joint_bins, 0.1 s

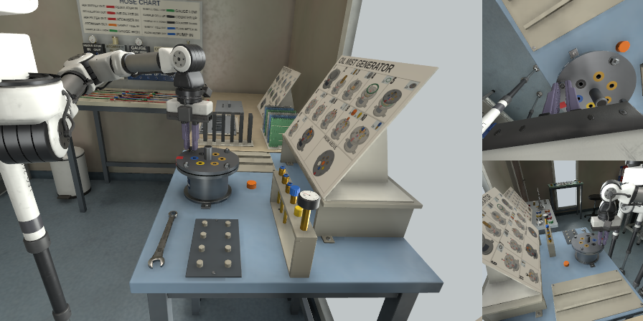R joints -90 101 70 131 69 97 73, 551 131 970, 0 0 -100, 90 -44 0, 12. Torso joints 575. Camera 485 -579 1237, 26 88 -40, 96 -26 5

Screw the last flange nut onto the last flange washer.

127 130 129 128 127 127 172 15 128
